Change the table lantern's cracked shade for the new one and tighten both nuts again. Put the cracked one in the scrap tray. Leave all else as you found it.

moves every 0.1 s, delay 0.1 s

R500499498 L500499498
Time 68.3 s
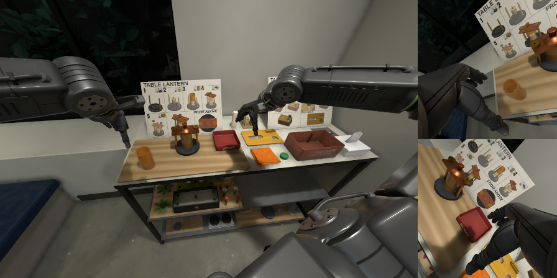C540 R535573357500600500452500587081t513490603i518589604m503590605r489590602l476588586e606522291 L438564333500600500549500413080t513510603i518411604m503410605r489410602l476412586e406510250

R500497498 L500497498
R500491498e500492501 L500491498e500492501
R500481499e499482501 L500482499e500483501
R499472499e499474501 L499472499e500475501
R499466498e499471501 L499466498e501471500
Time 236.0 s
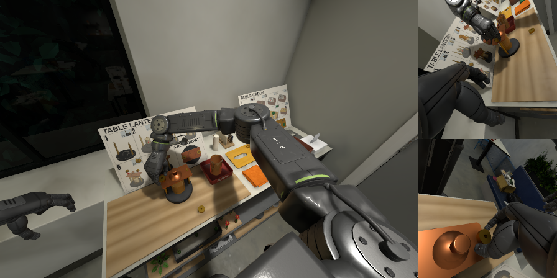C540 R456613328499600499473499404018t513518605i512561606m505536562r492534555l482533550e532555335 L402596286501600500451500413060t513497605i520424605m505424605r491466555l482467550e377546193

hold
hold
hold
Rt500501500i501498500
R501499500500502500500t500505500i501494500
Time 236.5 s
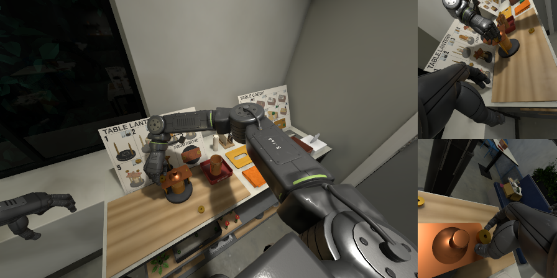C540 R456613329500600500480500402018t513518605i512561606m505536562r492534555l482533550e528555334 L402596286501600500451500413060t513497605i520424605m505424605r491466555l482467550e377546193

R502499500500504500500i500494500
R502499500500507500500t500505500i500494500
R502500500500511500500t500501499i500497499
R502500500500521500500t501506499i501492498m500500499e517496502
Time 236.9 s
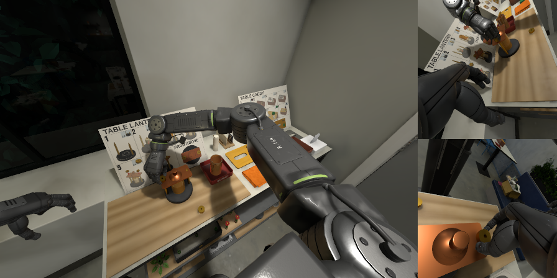C540 R456613329500600500475500403012t512522605i513557606m505536562r492534555l482533550e529555334 L402596286501600500451500413060t513497605i520424605m505424605r491466555l482467550e377546194

R502500500500530500500t501511497i501487496m500500497r500500497l501500498
R502499500500533501500t502514496i502485495
R502499500500530501500m500500497l501500498
R501499500500526501500m500500497r500500498l501500498e520491501
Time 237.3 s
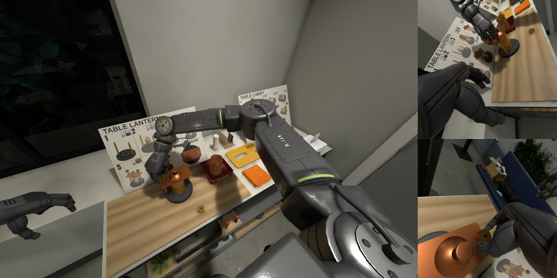C540 R456613329500600500448500415010t512523604i513556605m505536560r492534553l482533548e536553336 L402596286501600500451500413060t513497605i520424605m505424605r491466555l482467550e377546194

R501499500500524500500t501511497r500500498
R501499500500524500500m500500497r500500498l500500498
R502499500500526501500
R502499500500539501500m500500497r500500498l500500498e516473497
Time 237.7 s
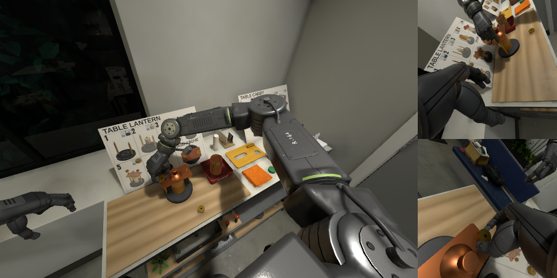C540 R456613329500600500426501432010t512523604i513556605m506536556r492534551l482533546e541549336 L402596286501600500451500413060t513497605i520424605m505424605r491466555l482467550e377546194

R501500500500550500500
R502499500500548501500
R502499500499536501500t501512497m500501499r500501498l500501499
R502499500499525502500
